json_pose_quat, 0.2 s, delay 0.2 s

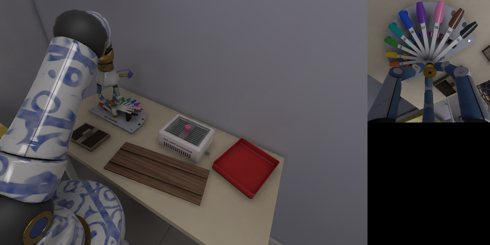R 428 432 849, 1 -1 -100, -77 -64 0, 23, tips 0 -18 146, 18 11 146, -17 10 146. Base. Camera 150 -260 1323, 57 52 -64, 72 -69 9
{"arm": {"position": [0.428, 0.432, 0.849], "rotation": [0.002, 0.905, -0.424, 0.006], "gripper": 0.023, "thumb": [0.000, -0.018, 0.146], "index": [0.018, 0.011, 0.146], "middle": [-0.017, 0.010, 0.146]}, "base": [0.000, 0.000, 0.000]}

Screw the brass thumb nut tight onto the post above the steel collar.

{"arm": {"position": [0.428, 0.432, 0.845], "rotation": [-0.001, 0.858, -0.513, 0.004], "gripper": 0.008, "thumb": [0.000, -0.010, 0.143], "index": [0.008, 0.004, 0.142], "middle": [-0.007, 0.005, 0.142]}}
